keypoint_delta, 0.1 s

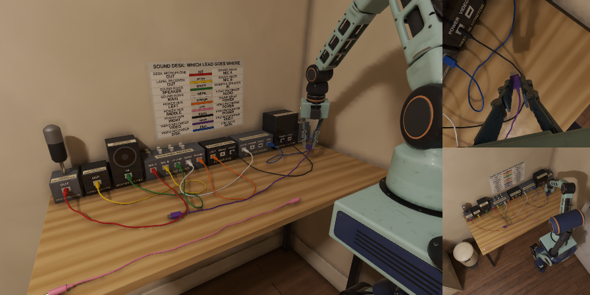R 349 346 914, 4 99 17, 98 0 -22, 19. Base. Camera 437, -1 36 93, 100 2 0

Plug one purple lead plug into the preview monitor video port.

R502498524504501497487501508 B500500500
